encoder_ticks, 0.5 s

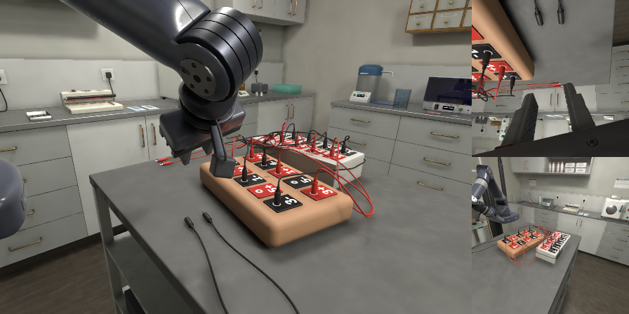R joints 57 51 67 37 93 26, 420 -309 1021, 28 67 -69, -96 13 -26, 34. Torso joints 549. Base. Camera 190 -686 1170, 61 72 -34, 77 -64 2
2696,2626,2809,2467,3102,2347,34,549,0,0,2048

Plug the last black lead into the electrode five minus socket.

2734,2744,2852,2572,3008,2431,34,549,0,0,2048
